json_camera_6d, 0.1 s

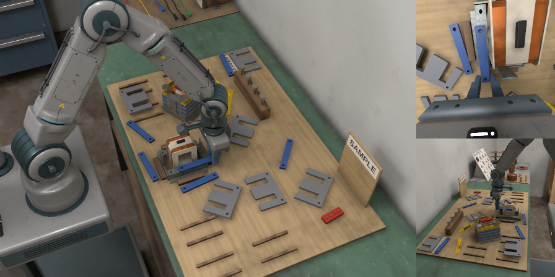R 15 51 1397, 0 65 76, -38 -70 60, 21. Base. Camera 1138, -1 -66 -76
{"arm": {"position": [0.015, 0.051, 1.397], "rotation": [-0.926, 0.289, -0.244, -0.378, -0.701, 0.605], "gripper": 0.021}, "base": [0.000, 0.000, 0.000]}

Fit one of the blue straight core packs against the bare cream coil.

{"arm": {"position": [0.015, 0.051, 1.397], "rotation": [-0.926, 0.289, -0.243, -0.378, -0.701, 0.604], "gripper": 0.000}, "base": [0.000, 0.000, 0.000]}
